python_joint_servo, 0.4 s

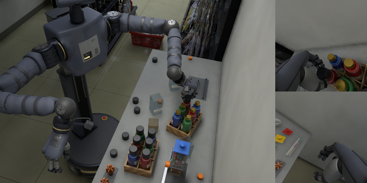R joints 104 72 -97 105 59 -102 97, 510 -475 1091, 0 0 -100, 35 -94 0, 38, tips 15 20 125, 23 74 125, 6 74 125, -10 40 66, -22 39 60. L joints 91 35 -105 88 58 -94 119, 610 255 962, 0 0 -100, -46 -89 0, 32, tips 15 -22 124, 23 -69 125, 6 -69 125, -10 -43 56, -22 -42 51. Torso joints 728. Base. Camera 1015 -645 1927, -47 54 -70, 75 67 2
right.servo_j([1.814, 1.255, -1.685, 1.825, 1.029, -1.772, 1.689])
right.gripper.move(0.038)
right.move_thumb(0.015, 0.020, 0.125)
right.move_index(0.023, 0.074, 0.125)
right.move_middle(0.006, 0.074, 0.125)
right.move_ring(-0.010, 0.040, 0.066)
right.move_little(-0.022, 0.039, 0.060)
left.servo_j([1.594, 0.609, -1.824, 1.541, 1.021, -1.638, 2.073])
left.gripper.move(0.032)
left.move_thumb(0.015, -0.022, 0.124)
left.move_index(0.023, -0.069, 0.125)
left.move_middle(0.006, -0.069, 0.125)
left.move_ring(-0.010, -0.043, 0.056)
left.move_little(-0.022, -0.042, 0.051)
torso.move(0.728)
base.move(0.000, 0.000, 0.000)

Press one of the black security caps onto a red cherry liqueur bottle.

right.move_little(-0.021, 0.039, 0.060)
left.servo_j([1.591, 0.608, -1.825, 1.540, 1.018, -1.636, 2.074])
left.gripper.move(0.041)
left.move_thumb(0.014, -0.017, 0.124)
left.move_index(0.024, -0.074, 0.125)
left.move_middle(0.006, -0.074, 0.126)
left.move_little(-0.021, -0.041, 0.051)
